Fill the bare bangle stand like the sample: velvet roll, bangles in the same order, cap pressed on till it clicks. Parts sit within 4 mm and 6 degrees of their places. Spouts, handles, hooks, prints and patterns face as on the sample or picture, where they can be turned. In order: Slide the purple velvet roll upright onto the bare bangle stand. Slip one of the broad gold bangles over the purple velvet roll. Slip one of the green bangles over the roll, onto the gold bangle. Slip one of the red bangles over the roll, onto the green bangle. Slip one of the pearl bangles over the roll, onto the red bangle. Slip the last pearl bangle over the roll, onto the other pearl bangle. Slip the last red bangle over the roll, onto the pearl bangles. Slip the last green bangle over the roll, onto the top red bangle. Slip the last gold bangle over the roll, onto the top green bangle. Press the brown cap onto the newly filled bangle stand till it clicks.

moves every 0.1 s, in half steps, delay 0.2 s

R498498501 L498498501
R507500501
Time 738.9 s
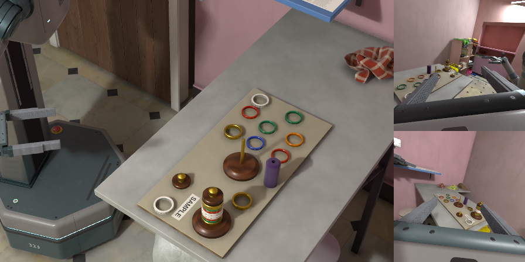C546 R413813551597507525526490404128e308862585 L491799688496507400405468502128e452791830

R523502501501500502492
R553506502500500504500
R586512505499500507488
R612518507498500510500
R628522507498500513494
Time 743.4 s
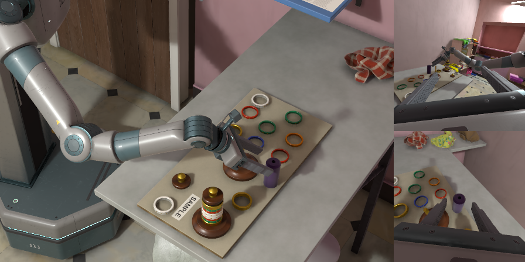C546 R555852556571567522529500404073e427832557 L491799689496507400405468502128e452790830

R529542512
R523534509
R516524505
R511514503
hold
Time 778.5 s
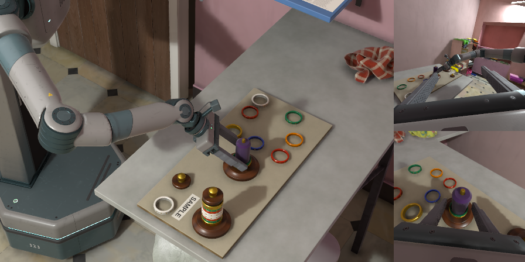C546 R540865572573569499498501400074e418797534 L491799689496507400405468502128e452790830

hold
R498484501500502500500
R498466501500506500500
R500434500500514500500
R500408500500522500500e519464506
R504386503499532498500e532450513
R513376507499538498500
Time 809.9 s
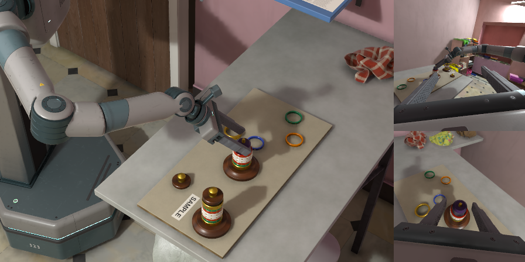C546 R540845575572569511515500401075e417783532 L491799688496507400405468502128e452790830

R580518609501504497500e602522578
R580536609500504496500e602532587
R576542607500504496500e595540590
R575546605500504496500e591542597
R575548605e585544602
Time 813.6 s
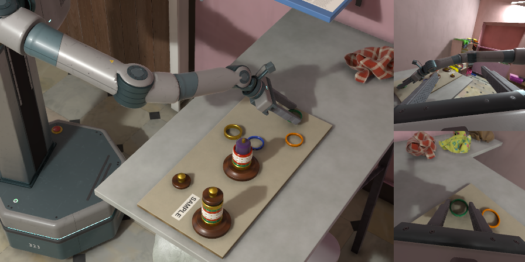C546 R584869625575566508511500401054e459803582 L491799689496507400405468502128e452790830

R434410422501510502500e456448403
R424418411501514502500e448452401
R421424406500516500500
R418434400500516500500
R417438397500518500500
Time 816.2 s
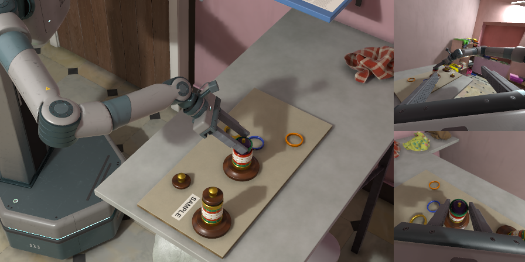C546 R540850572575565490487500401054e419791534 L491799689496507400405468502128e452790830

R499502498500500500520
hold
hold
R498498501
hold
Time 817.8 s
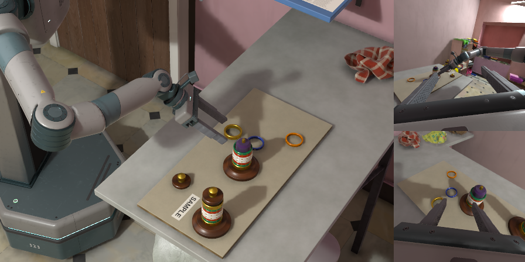C546 R525853590573568499500499400074e416792532 L491799689496507400405468502128e452790830

R525538552502490504500
R519528528
R510516511
hold
hold
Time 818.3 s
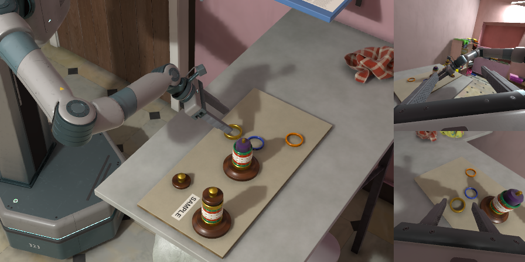C546 R529862607570571507510500401074e427796540 L491799689496507400405468502128e452790830

hold
R504510498
R511524499
R516538501
R520544503499498498500
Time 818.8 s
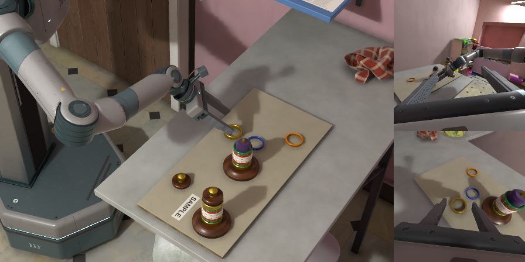C546 R530864607570571508511500401074e427797540 L491799689496507400405468502128e452790830

R519540501
R516532501
R512522501500500500500e515510515
R507514501e513502511
hold
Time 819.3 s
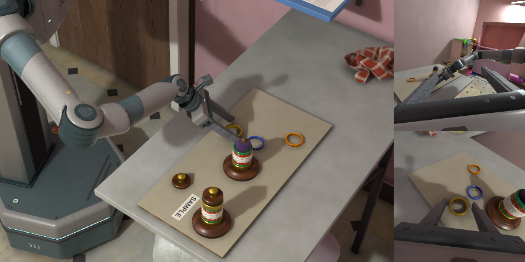C546 R534872608570571508511500401074e429802543 L491799689496507400405468502128e452790830

R500502500
hold
R497498499500500500478
R497498499
hold
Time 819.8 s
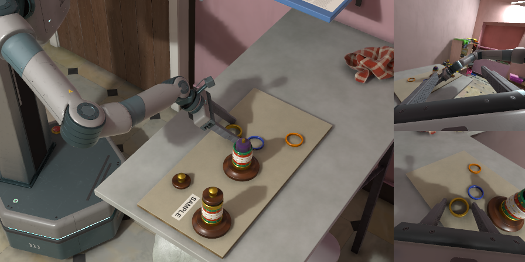C546 R535873608570571508511500401070e430802544 L491799689496507400405468502128e452790830

hold
R497496499
R499484498
R498466496500502500500
R501434488500508500500
R500408478500514500500e505452493
R504388460500524500500e503440489
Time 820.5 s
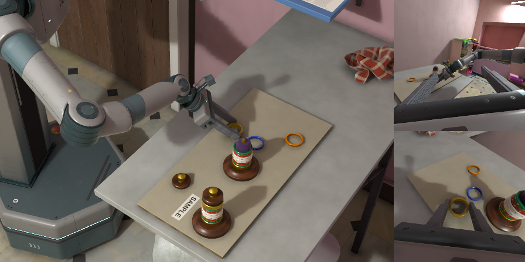C546 R535869607570571507510500400057e430800544 L491799689496507400405468502128e452790830

R507382440500532500500e501438488
R509390418500538500500e500444491
R512402401500540500500e494452489
R514420389500538500500e488460486
R515440382500536500500e485466485
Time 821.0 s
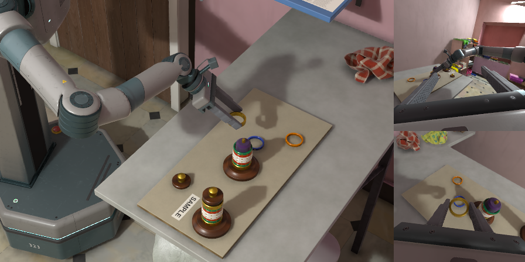C546 R537847595570571492488500401057e429788541 L491799689496507400405468502128e452790830

R514464389499528498500
R512484406499518498500
R507502435
R503512462
R500512482
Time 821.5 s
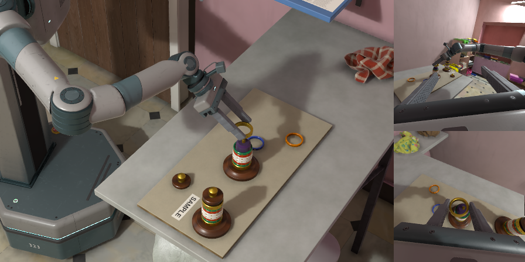C546 R540840574567571479470500404057e426784538 L491799689496507400405468502128e452790830

hold
hold
hold
R498504501
R498512501
R498526501
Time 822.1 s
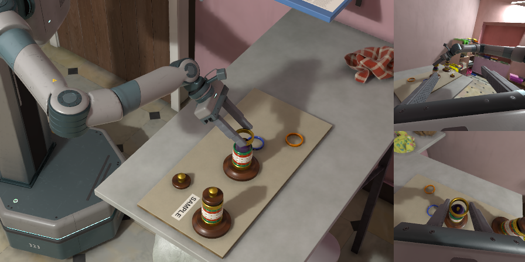C546 R540842571567571479470500405057e425785537 L491799689496507400405468502128e452790830

R498534501
R498538501
R496532502
R497522499
R497514499
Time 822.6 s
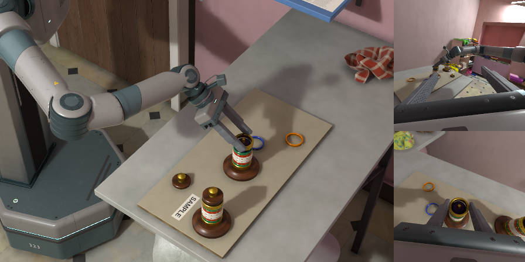C546 R540848572567571479470500405057e425788538 L491799689496507400405468502128e452790830

R497508499
R497502499500500500520
hold
hold
hold
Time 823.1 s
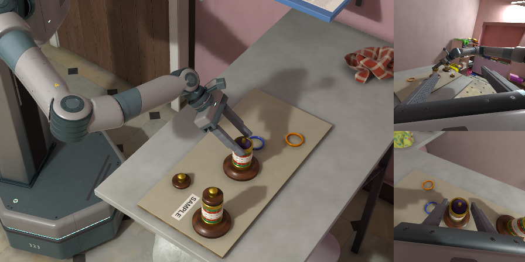C546 R540850572567571479470500405077e425790538 L491799689496507400405468502128e452790830

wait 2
R486494503e499490498
R468492503
R436490499500502500500
R405492491501504502500
R383498480
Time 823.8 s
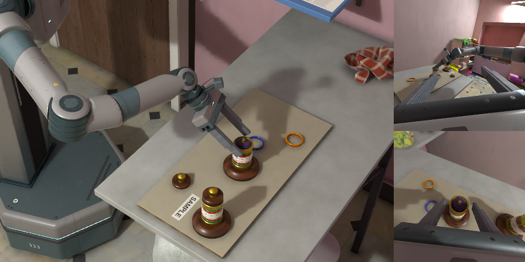C546 R536849572567571479470500405077e423789536 L491799689496507400405468502128e452790830

R372504468502506504466e410494448
R370510460502506504500
R371514457502506504500
R374522458500506504500
R379528459500506504500
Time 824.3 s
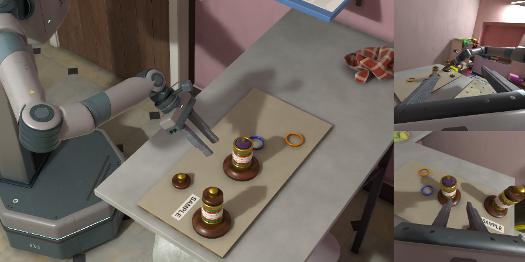C546 R511850566565572477466500406043e404789526 L491799689496507400405468502128e452790830

R398536465
R420540472501504502500
R451538480e461506491
R476530488
R492518493
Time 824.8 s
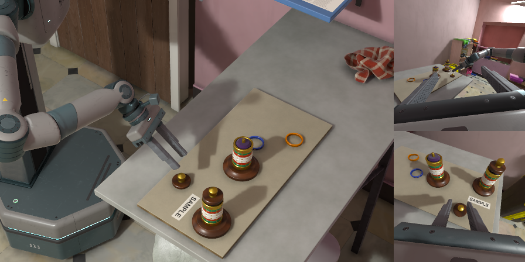C546 R491858559563573475463500407043e386791521 L491799688496507400405468502128e452790830

hold
hold
R498498501
hold
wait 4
R501498502
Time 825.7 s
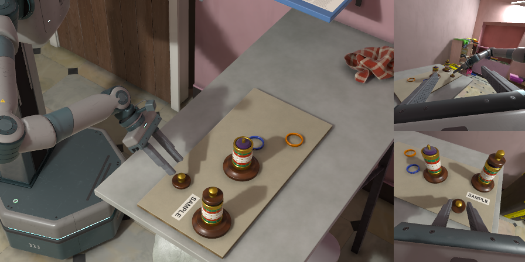C546 R490860558563573475463500407043e386791520 L491799688496507400405468502128e452790830

hold
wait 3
R504510498
R509522495
R514536493501500502500
R518540491
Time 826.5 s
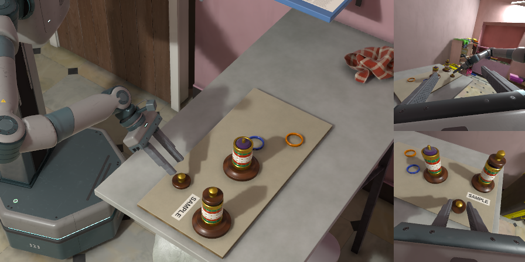C546 R491861558563573475463500407043e387792521 L491799688496507400405468502128e452790830

R518538491
R514532493
R509524495
R505514497
hold
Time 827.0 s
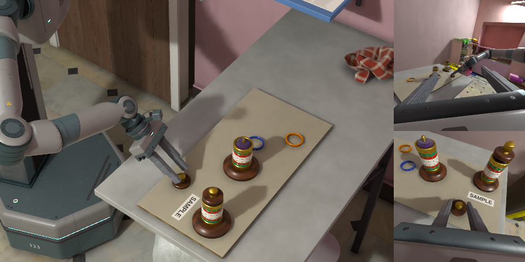C546 R495868557562574475463500407043e389795522 L491799688496507400405468502128e452790830

R500502500
hold
R500498500500500500469
hold
hold
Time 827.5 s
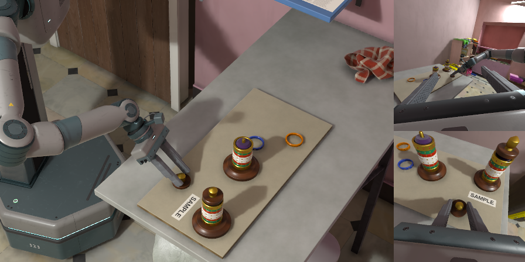C546 R495871556563574475463500407043e390796522 L491799688496507400405468502128e452790830

hold
R498490501
R501476502
R512450505e511478499
R529420512500498500500e523466501
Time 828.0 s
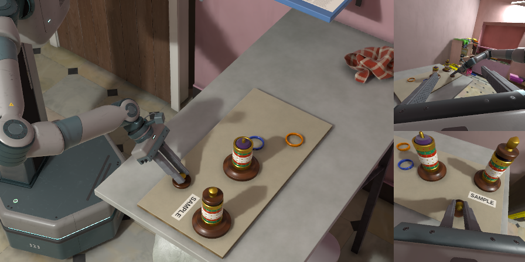C546 R496869556563574475463500407022e390795522 L491799688496507400405468502128e452790830

R550400519500494500500e539458506
R570392526500492500500e553454511
R585396532500490500500e569458520
R596402537500490500500e579462526
R605410540499490498500e587460533
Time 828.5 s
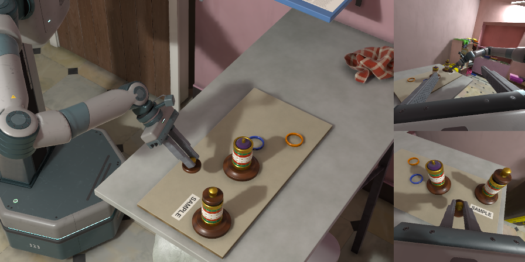C546 R507851560563574478467500406022e398787523 L491799688496507400405468502128e452790830

R609422540499490498500
R609436540499490498500
R602452539
R587472533501494497500
R571492528
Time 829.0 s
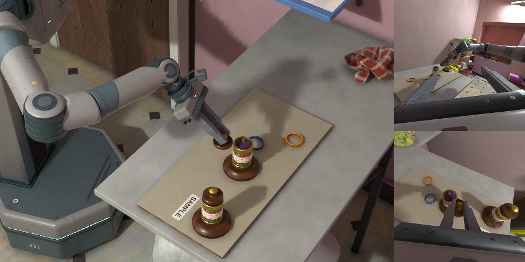C546 R529836568564574482473500404022e416781531 L491799689496507400405468502128e452790830

R550508517
R528518510
R511516503
R503510501500500500500
hold
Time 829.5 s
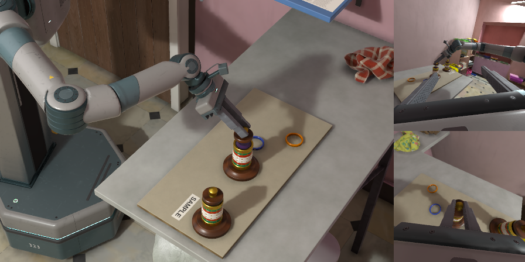C546 R540837572566574483475500403022e424781536 L491799689496507400405468502128e452790830

hold
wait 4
R495498498
hold
hold
hold
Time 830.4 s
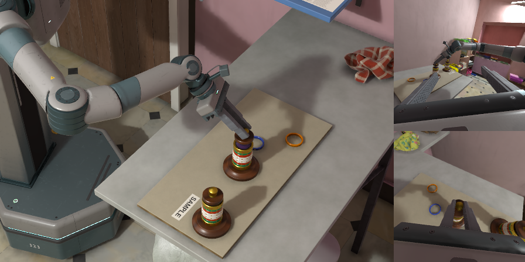C546 R540838572565574483475500403022e424782536 L491799689496507400405468502128e452790830

hold
R498502501
R498506501
R498510501
R498512501
R498514501
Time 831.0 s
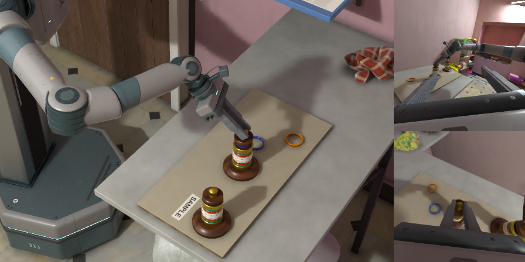C546 R540839572565574483475500403022e424783537 L491799689496507400405468502128e452790830

R498516501
R497518499e504502503
R497520499e501504502
R497520499
R497524499
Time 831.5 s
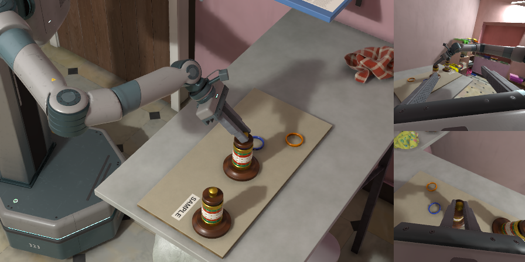C546 R540842572566573483475500403022e424784537 L491799689496507400405468502128e452790830

R497524499
hold
hold
R497514499
R497506499
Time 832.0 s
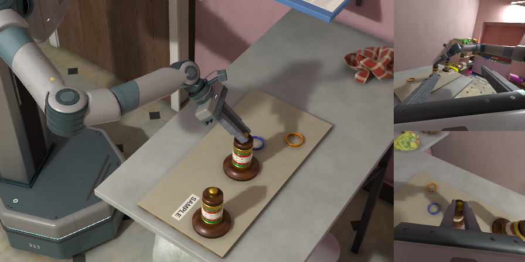C546 R540842572567572483475500403022e424784537 L491799689496507400405468502128e452790830

R497500499
R497494499
R497492499
hold
hold
R497492499500500500528
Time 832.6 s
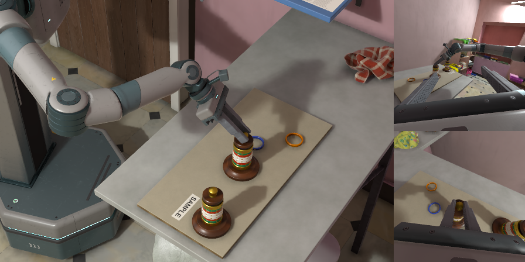C546 R540842572565574483475500403022e424784537 L491800689496507400405468502128e452790830

hold
hold
hold
R496500500500500500505
R486494503
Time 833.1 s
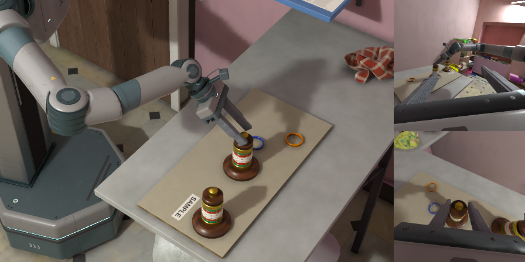C546 R540841572565574483475500403050e424783537 L491799689496507400405468502128e452790830

R468486508500500500513
R439472514
R415460520500500500512
R397450523e448476466
R391444525e448472466
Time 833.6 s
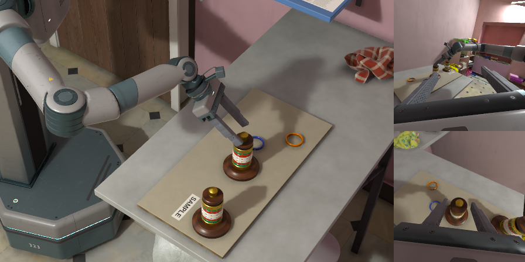C546 R534839573565574483475500403080e420782534 L491799689496507400405468502128e452790830

R399446523e451472471
R416454521e462474479
R439464514
R460476510
R478486505
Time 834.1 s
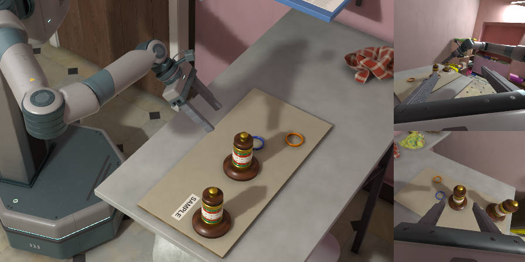C546 R515828578566574483475500403080e410777528 L491799689496507400405468502128e452790830

hold
hold
hold
hold
hold
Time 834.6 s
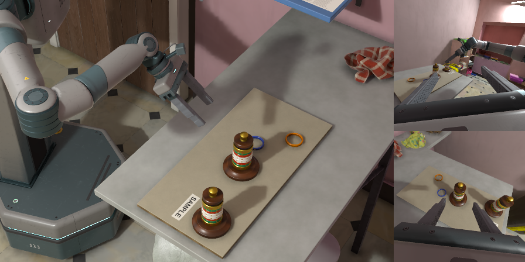C546 R511826579565574483475500403080e409776528 L491799689496507400405468502128e452790830

hold
hold
hold
hold
hold
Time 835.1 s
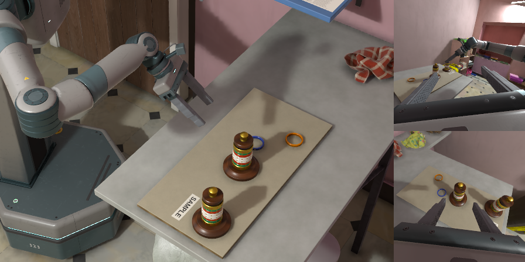C546 R511826579565574483475500403080e409776528 L491799689496507400405468502128e452790830

hold
hold
hold
hold
hold
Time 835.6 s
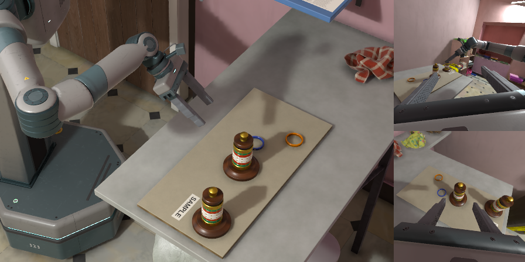C546 R511826579565574483475500403080e409776528 L491799689496507400405468502128e452790830

done
